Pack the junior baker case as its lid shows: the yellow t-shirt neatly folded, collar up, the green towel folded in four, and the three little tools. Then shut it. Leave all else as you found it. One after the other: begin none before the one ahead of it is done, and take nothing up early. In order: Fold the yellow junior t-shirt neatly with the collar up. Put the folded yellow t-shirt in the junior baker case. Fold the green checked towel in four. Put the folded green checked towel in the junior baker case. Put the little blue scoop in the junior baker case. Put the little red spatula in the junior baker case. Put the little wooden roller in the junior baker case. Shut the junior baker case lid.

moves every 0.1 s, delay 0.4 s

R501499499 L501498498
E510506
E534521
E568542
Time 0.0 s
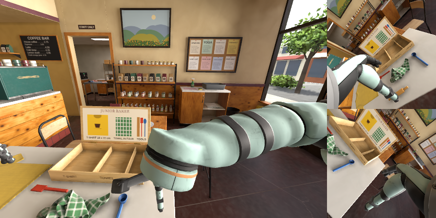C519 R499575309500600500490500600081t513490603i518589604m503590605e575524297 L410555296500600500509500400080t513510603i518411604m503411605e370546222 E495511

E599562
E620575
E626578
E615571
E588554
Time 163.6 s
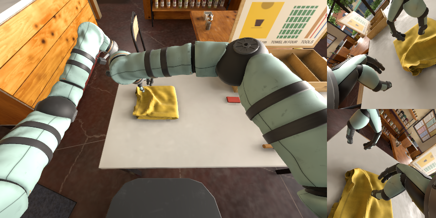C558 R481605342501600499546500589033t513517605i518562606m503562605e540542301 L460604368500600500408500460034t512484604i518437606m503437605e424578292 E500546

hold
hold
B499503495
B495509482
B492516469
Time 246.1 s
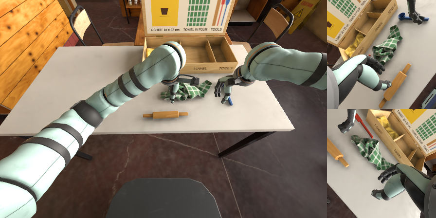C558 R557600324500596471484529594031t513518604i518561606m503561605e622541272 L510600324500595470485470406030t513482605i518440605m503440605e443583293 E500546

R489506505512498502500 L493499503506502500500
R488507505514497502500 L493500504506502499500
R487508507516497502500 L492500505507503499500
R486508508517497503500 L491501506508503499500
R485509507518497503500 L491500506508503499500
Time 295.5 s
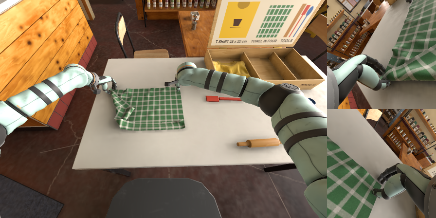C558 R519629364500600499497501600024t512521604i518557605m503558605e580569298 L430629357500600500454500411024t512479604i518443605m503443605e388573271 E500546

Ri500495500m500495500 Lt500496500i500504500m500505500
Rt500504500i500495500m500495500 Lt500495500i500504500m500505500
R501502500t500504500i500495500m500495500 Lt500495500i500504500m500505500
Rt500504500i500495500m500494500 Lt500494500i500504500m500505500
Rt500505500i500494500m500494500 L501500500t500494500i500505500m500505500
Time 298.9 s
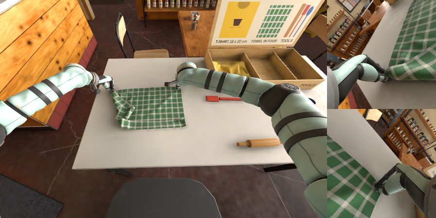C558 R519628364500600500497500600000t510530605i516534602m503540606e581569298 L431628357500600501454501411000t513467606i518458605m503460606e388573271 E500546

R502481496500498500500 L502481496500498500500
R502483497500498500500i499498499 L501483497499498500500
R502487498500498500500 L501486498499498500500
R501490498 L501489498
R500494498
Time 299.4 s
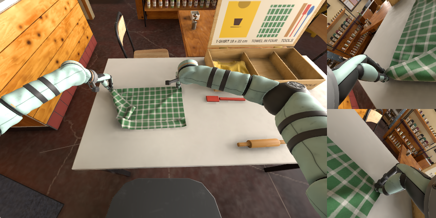C558 R520624363500600500495500600000t510531605i518533602m504540606e583567297 L431624356500600500456500410000t513467606i518458605m503460606e387570270 E500546

hold
R501498499
Ri499496498 L501498499
hold
hold
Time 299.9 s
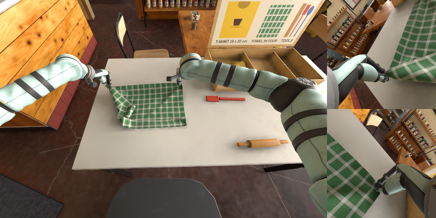C558 R520618362500600500492500600000t511531604i518534602m504540606e585564298 L431618356500600500459500409000t513467606i518458605m503460606e385567270 E500546

Ri498497499
hold
hold
hold
hold
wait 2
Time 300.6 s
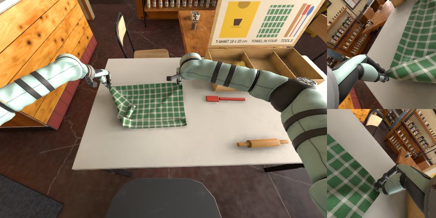C558 R520618362500600500493500600000t511532604i517535603m504540606e585564298 L431618356500600499459500409000t513467606i518458605m503460606e385567270 E500546

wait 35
R502493494502499501500 L501494502502500500500
R503488490503499501500 L502489504504500499500
R504485491503499500500i500495497 L503485501504501499500
R504483494504499500500 L503483497504501498500
R504480495505499501500i499495498 L503480495504501498500
R505478495505499501500i498497498 L503477494505501498500
R506474494506499500500e510487497 L505473494506502497500
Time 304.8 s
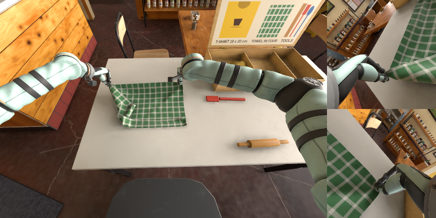C558 R521615360499600503492497600000t510532604i517536603m504540606e587563297 L431615357501600503459503409000t513467606i518458605m503460606e385567270 E500546

R507470493507499500500i498495498 L505470494506502497500
R508466493507499501500 L506466493507502496500
R509464493508498501500 L507464492507501496500
R509461493508498501500 L507461493507501496500
R510460492508498501500 L507459493507501496500
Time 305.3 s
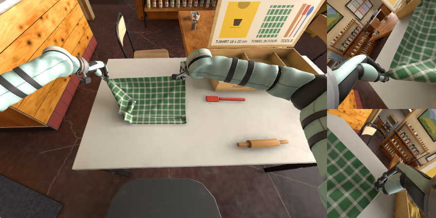C558 R523603358498599514490486598000t511533604i518536603m504541606e593559295 L433603355506599513456514411000t513467606i518458605m503461606e382563267 E500546

R511459492508499501500 L508458493507500496500
R511458493507499501500 L509457493507500496500
R511459494507498501500e512480491 L508458493507500496500
R511461494507499501500 L508461493506500497500
R510463494506499501500 L508464494505500497500
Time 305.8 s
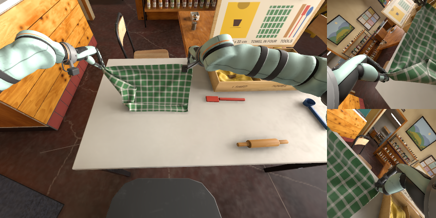C558 R528583355496596529487471595000t511533604i517536603m504541606e602551292 L437583352513596526456529415000t513467606i518458605m503461606e378556263 E500546

R509466495505499500500 L508466495504500497500
R508471496504499500500 L507470495504500498500
R507474496504499501500 L506474496504500498500
R507477496503500501500 L505478497503501498500
R506480497502500500500 L505480497502501499500
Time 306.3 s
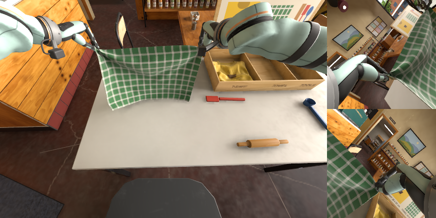C558 R533561352493591541485459590000t511533604i517536603m504541606e609540286 L442561350518591537459541419000t513467606i518458605m503461606e376548261 E500546

R505483497502499500500 L504483497502500499500
R504486497502499500500 L503485497502500499500
R503491498 L502491498
hold
L500498499
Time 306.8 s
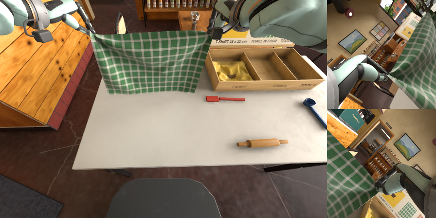C558 R537549351492588546485453587000t511533604i517536603m504541606e612535282 L445549349521588542459547421000t513467606i518458605m503461606e377544262 E500546

hold
hold
hold
hold
hold
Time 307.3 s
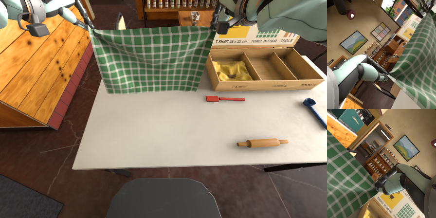C558 R538546351491588547484452586000t511533604i517536603m504541606e613533281 L445546348522588543460548422000t513467606i518458605m503461606e377543262 E500546

hold
hold
hold
hold
hold
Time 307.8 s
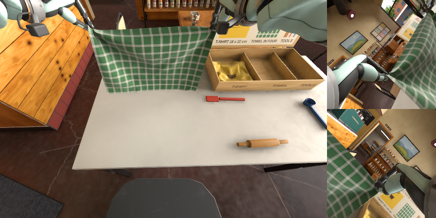C558 R538546351491588547484452586000t511533604i517536603m504541606e613534281 L445546348522588543460548422000t513467606i518458605m503461606e377543262 E500546

hold
hold
R500499499 L501499499
R500503501501501500500 L501501500501499502500
R500508503501502499500 L500504501501499503500
R500510503500502499500 L500506502501499504500
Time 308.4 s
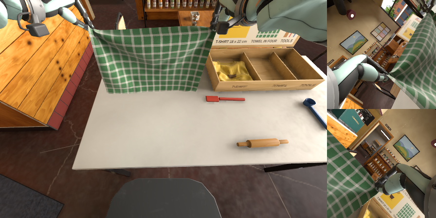C558 R538546351491588547484452586000t511533604i517536603m504541606e613534281 L445546348522588543460548422000t513467606i518458605m503461606e377543262 E500546

R500511502500502499500 L500507502501499505500
R500513501500502498500 L501508502502498506500
R500514500500502498500 L501509501502498506500
R500514500501503498500 L501511500502498507500
R500515498500503498500 L501513500502498508500
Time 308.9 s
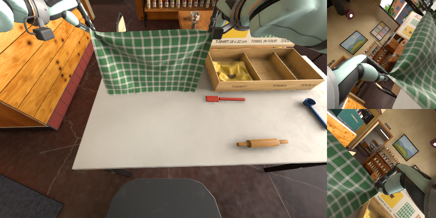C558 R537550352493588547486452587000t511533604i517536603m504541606e612535283 L445549349517588544459547422000t513467606i518458605m503461606e377544263 E500546

R500515492498501499500 L501514499501498507500
R501515485497500500500e503501497 L500515495500498506500
R501515478496500500500 L501517486498499504500
R500515473495500500500 L501518477496500502500
R500517472493500500500 L500519472494500500500
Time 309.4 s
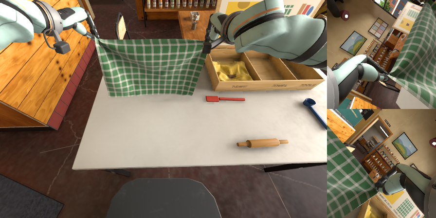C558 R537558353498588548488452587000t511533604i517536603m504541606e611539285 L445555351505588547456544422000t513467606i518458605m503461606e378546265 E500546

R501519474492500500500 L500521470493500500500
R501521476491500500500 L501522471491500500500
R500521476491500499500 L501522473490500500500
R500521476491500499500 L500522474490500500500
R501520477491500500500 L500523475490500500500
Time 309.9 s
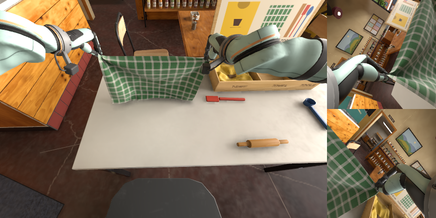C558 R538568341498592540488460591000t511533604i517536603m504541606e614540282 L445566342499590543455537419000t513467606i518458605m503461606e376547261 E500546

R501519478491500500500 L501522475490500500500
R500519478491500500500 L501520476491500500500
R500517480492500500500 L500518478492500500500
R500516481493500500500 L500517480492500500500
R501514483494500500500 L501516482493501500500
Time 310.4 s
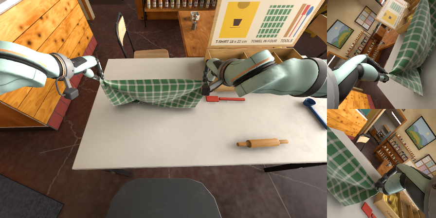C558 R538581328499597525488475596000t511533604i517536603m504541606e615542281 L445579327499596527455523414000t513467606i518458605m503461606e373546254 E500546

R501513484494500500500 L501514484494500500500
R500511486495500500500 L500512485494500500500
R500509488496500500500 L500510486495500500500
R500508489496500499500 L500509488496500500500
R500507490496500499500 L500508489496500500500
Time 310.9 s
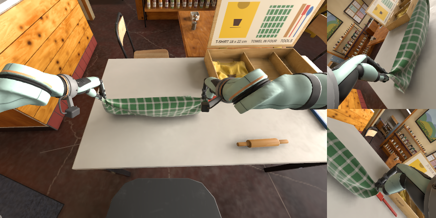C558 R538591317499599511488489599000t511533604i517536603m504541606e616545280 L446590315500599512455511412000t513467606i518458605m503461606e372545251 E500546

R500506492497500500500 L501506491496500500500
R501505493497500500500e502512498 L501505492497500500500
R501503495e500510499 L500503495
hold
hold
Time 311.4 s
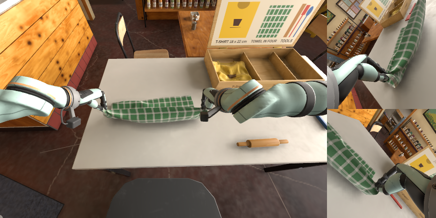C558 R538597311500600503488497599000t511533604i517536603m504541606e616547280 L446597308500600503455503411000t513467606i518458605m503461606e371546249 E500546

L500498499
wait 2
R500494503502500501500 L500494503501500500500
R501489507503500501500 L500489508503500500500
R501486510504500500500 L500487510504500500500
R501485512504500500500 L500485512504500500500
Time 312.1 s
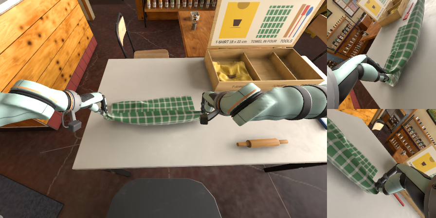C558 R538599309500600500488500599000t511533604i517536603m504541606e616550280 L446599306500600500455500411000t513467606i518458605m503461606e371546249 E500546

R501483514505500500500 L500482515505500501500
R501479517506500500500 L499479517506500501500
R501476520507500500500 L499476520507501500500
R501473523508500500500 L499473524508501500500
R501470526509500500500 L500470526509500500500
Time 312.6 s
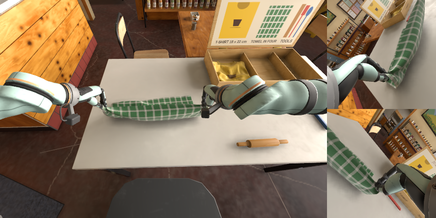C558 R538594314499600505488495599000t511533604i517536603m504541606e616548280 L446594311500600505455505411000t513467606i518458605m503461606e371545250 E500546

R501468527510500500500 L500467527510500500500
R501464528510500500500 L500464529510500500500
R500462529510500500500 L500462529510500500500
R500464529510500500500 L500464529510500500500
R500468529510500500500 L500469529510500500500
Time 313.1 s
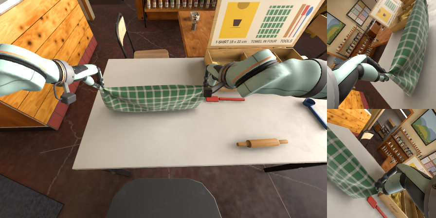C558 R538581327499598519488481597000t511533604i517536603m504541606e616543281 L445581324500598518454516413000t513467606i518458605m503461606e373544254 E500546

R500476529509500500500 L500476529509500500500
R500483529508500500500 L500483529508499500500
R500488527507500501500 L500488527506499500500
R500491525505500501500 L500492525505500500500
R500494522504500500500 L500494522505500501500
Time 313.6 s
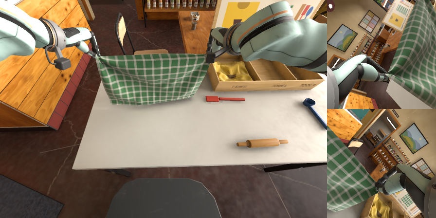C558 R538562344499593536488465593000t511533604i517536603m504541606e612539283 L445562342499593536454531417000t513467606i518458605m503461606e377544262 E500546

R500496519504500500500 L499495519504500501500
R500498516503500500500 L500497516503500500500
R500498513503500500500 L500498513503500500500
R500498507 L500498507
hold
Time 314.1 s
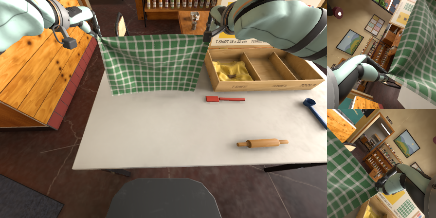C558 R538555359498589545488455589000t511533604i517536603m504541606e608541287 L444556357499589545454539420000t513467606i518458605m503461606e382548271 E500546

hold
hold
hold
hold
L500499499
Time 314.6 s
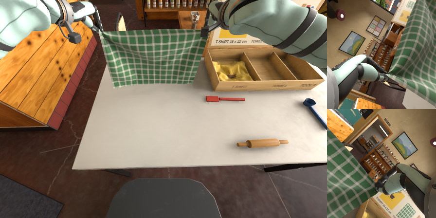C558 R538555366498588548488452587000t511533604i517536603m504541606e606543289 L444555363499588548453542422000t513467606i518458605m503461606e385549274 E500546

hold
hold
hold
hold
hold
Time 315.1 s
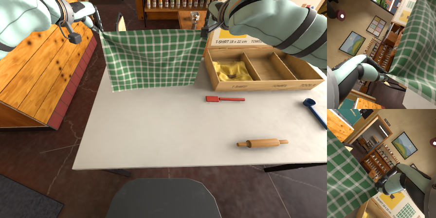C558 R538555366498588548488452587000t511533604i517536603m504541606e606543289 L444555363499588548454542422000t513467606i518458605m503461606e385549274 E500546

hold
hold
hold
hold
R500502493499500500500 L500501493499500500500
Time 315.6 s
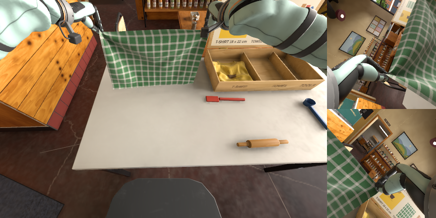C558 R538555366498588548488452587000t511533604i517536603m504541606e606543289 L444555363499588548454542422000t513467606i518458605m503461606e385549274 E500546

R500505486498500500500 L500504486
R501507482498500499500 L499506482498499500500
R501509480497500499500 L500508479497499499500
R501512476496500500500e507498494 L500511476496500499500
R501514473495500500500 L500513473495500500500
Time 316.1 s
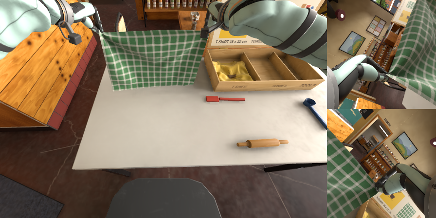C558 R537556364498588548488453587000t511533604i517536603m504541606e606543288 L444556362499588547454541422000t513467606i518458605m503461606e384549273 E500546

R500516468493500500500 L501517468493500500500
R501519464492500500500 L501520464492500500500
R501523462490500499500 L501523462490500500500
R501526462489500499500 L501526461489500500500
R501529462488500500500 L500528462488500500500
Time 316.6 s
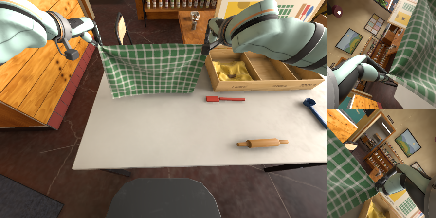C558 R538562353499591542488458590000t511533604i517536603m504541606e611543285 L444562350499591542455537419000t513467606i518458605m503461606e379549266 E500546

R501530463488500500500 L500530463488500500500
R500529465489500500500 L501529465489500500500
R501528468489500500500 L501528468489501500500
R501525472490500499500 L501525472490501500500
R501522476492500499500 L501522476492500500500
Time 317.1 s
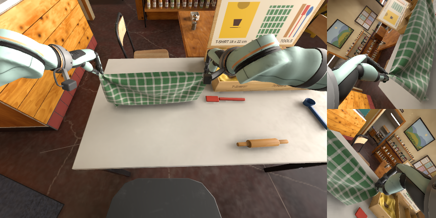C558 R539577332499597526488474596000t511533604i517536603m504541606e615544281 L445576330500597526455523414000t513467606i518458605m503461606e374546256 E500546

R500518480493500500500 L500518480493500500500
R500515483494500500500 L500515483494500500500
R500512486496500500500 L500513486495500500500
R501510489497500500500e501521497 L501510488496500500500
R501505493497500500500e500523497 L501505493
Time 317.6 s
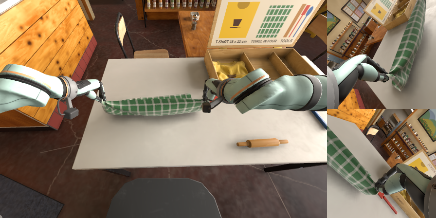C558 R539592315500600508487492599000t511533604i517536603m504541607e617548280 L446592313500600508455507411000t513467606i518458605m503461606e371546250 E500546

hold
R500499499
hold
hold
hold
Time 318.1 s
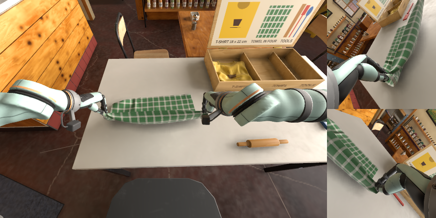C558 R539599309500600500487500599000t511533604i517536603m504541607e617555278 L446599306501600500455500411000t513467606i518458606m503461606e371547248 E500546

L500498499 B496500500
B484500500
B472500500
B467500500
B474500500
B488500500
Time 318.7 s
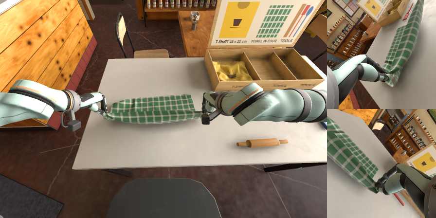C558 R539599308500600499487501599000t511533604i517536603m504541607e617556278 L446599306501600500455500411000t513467606i518458606m503461606e371546248 E500546

hold
hold
hold
hold
hold
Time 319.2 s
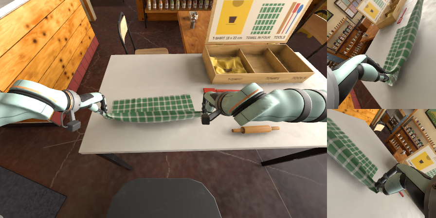C558 R539598310500600501487499599000t511533604i517536603m504541607e617557283 L446598308501600501455501411000t513467606i518458606m503461606e371547253 E500546

hold
hold
hold
hold
hold
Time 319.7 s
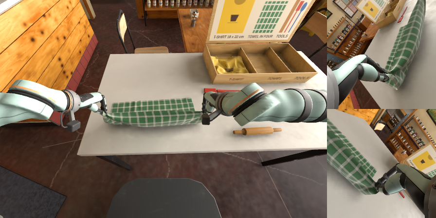C558 R539599309500600500487500599000t511533604i517536603m504541607e617556279 L446598306501600500455501411000t513467606i518458606m503461606e371546248 E500546

hold
hold
hold
hold
R500500502498500500500 L500500502498500500500
